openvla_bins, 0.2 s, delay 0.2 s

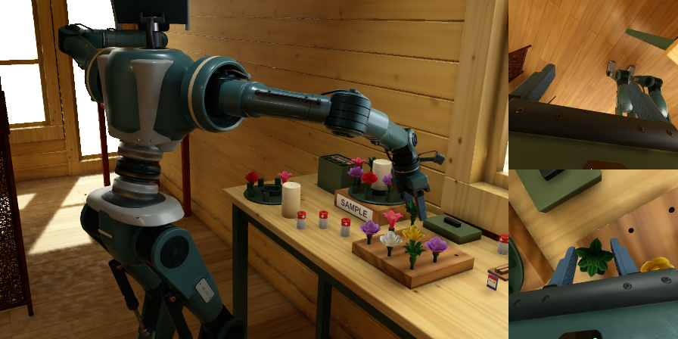R 436 112 1339, 30 89 35, 22 29 -93, 51. L -353 -272 1870, -1 95 30, 75 20 -63, 110. Base. Camera 595, 1 -95 -30

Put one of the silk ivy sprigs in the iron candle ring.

114 97 137 128 128 128 113 128 128 128 128 128 128 255 128 128 128
